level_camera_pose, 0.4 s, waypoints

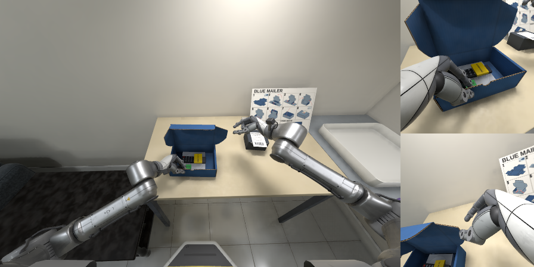R 173 444 473, -80 57 17, 21 0 98, 12, tips 15 31 134, 17 70 135, 6 47 80, -11 43 71. L -87 601 340, 53 85 -2, -5 0 -100, 0, tips 17 -44 134, 25 -56 135, 7 -57 134, -11 -56 131. Base. Head 0 45. Camera 665, 0 71 71, 100 0 0
R543611368420557517521500598012t500500500i500500500m500500500r500500500 L478650335553585498495500400000t500500500i500500500m500500500r500500500 B500500500 E500500

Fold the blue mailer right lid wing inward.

R536616371419557510513500599012i499500500 L478650335553585497495500400000t503463480i495520489m499509495r500507497
